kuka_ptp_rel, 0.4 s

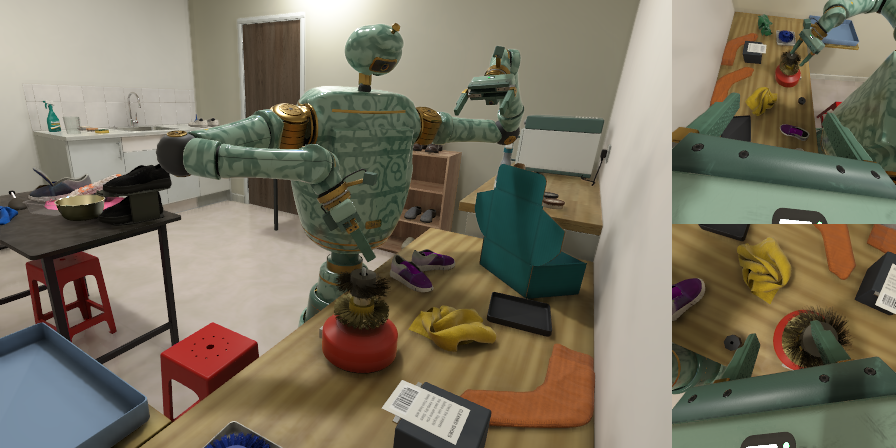R joints 71 74 -73 134 -126 66 -20, 412 -212 214, 35 41 -84, 87 -47 13, 68. L joints 71 74 -12 134 -81 93 -32, 313 201 505, 30 -74 -60, -94 -32 -8, 110. Torso joints 343. Base. Camera 1029 -669 527, -81 49 -32, 51 86 3

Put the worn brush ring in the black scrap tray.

R: PTP_REL {A1 -1.68, A2 2.24, A3 3.40, A4 -1.38, A5 -1.57, A6 -3.24, A7 14.79}
